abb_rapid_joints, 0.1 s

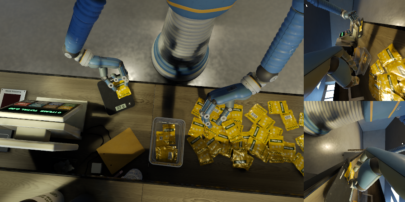R joints 100 15 -30 82 -94 88 -46, 646 -425 46, 66 37 -65, -48 88 2, 24, tips 26 40 198, 28 109 200, 11 70 120, -18 65 106. L joints 118 -9 -3 95 -54 53 -34, 822 77 166, 76 -8 -64, 3 100 -9, 30, tips 26 -47 198, 37 -102 200, 7 -103 200, -22 -104 194. Torso joints 406. Camera 975 -214 1124, -23 -2 -97, -8 100 0
T_ROB_R: MoveAbsJ [99.6,15.3,-30.1,82.4,-94.1,87.8,-46.5], vmax, fine, tool0;
T_ROB_R: g_MoveTo 23.6;
T_ROB_R: Set_thumb [26.2,40.2,198.0];
T_ROB_R: Set_index [27.6,109.5,199.9];
T_ROB_R: Set_middle [10.8,69.9,120.0];
T_ROB_R: Set_ring [-18.5,64.8,106.4];
T_ROB_L: MoveAbsJ [117.5,-9.0,-3.2,94.9,-53.7,52.8,-34.2], vmax, fine, tool0;
T_ROB_L: g_MoveTo 29.9;
T_ROB_L: Set_thumb [26.1,-47.0,197.9];
T_ROB_L: Set_index [36.8,-102.5,199.9];
T_ROB_L: Set_middle [7.3,-103.2,199.8];
T_ROB_L: Set_ring [-21.8,-103.6,193.7];
Set_torso [405.8];

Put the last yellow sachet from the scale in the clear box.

T_ROB_R: MoveAbsJ [98.0,15.7,-29.3,81.4,-93.2,87.0,-47.3], vmax, fine, tool0;
T_ROB_R: Set_thumb [26.5,40.1,198.0];
T_ROB_R: Set_index [27.4,109.4,199.9];
T_ROB_R: Set_middle [10.6,70.1,120.1];
T_ROB_R: Set_ring [-18.4,64.9,106.2];
T_ROB_L: g_MoveTo 30.1;
T_ROB_L: Set_thumb [26.1,-46.7,197.9];
T_ROB_L: Set_index [36.7,-102.7,200.0];
T_ROB_L: Set_middle [7.3,-103.4,199.9];
T_ROB_L: Set_ring [-21.9,-103.6,193.7];
